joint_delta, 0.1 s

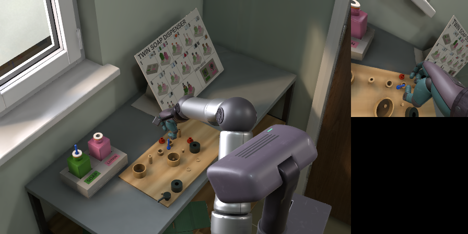R joints 68 41 23 87 -8 19 -15, 473 -450 80, 0 0 -100, 83 -55 0, 10, tips 17 29 106, 17 65 108, 6 43 74, -10 41 66, -22 39 59. Torso joints 606. Base. Camera -155 716 1354, 34 -66 -67, -89 -45 -1

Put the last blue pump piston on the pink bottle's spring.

R499509496504498487498500t500500500i500500500m500500500r500500500l500500500
